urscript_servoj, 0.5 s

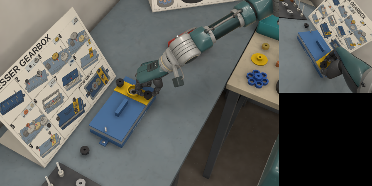R joints 99 62 -118 116 59 -40 42, 514 -170 76, -1 -1 -100, 89 45 -1, 11, tips 15 29 124, 16 65 125, 6 45 63, -10 43 56, -22 42 51. Torso joints 714. Base. Camera 171 486 1043, 30 -53 -79, -87 -50 0
servoj([1.7266, 1.0833, -2.0554, 2.0286, 1.0383, -0.6954, 0.7344])
rq_move(226)
set_thumb([0.015, 0.029, 0.124])
set_index([0.016, 0.065, 0.125])
set_middle([0.006, 0.045, 0.063])
set_ring([-0.010, 0.043, 0.056])
set_little([-0.022, 0.042, 0.051])
set_torso([0.714])
set_base([0.000, 0.000, 0.0000])

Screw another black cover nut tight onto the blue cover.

servoj([1.5582, 0.8646, -1.8580, 2.0801, 0.7750, -1.4789, 1.8607])
rq_move(255)
set_thumb([0.018, 0.045, 0.119])
set_index([0.018, 0.052, 0.121])
set_middle([0.006, 0.044, 0.063])
set_little([-0.021, 0.042, 0.051])
set_base([0.000, 0.000, 0.0005])
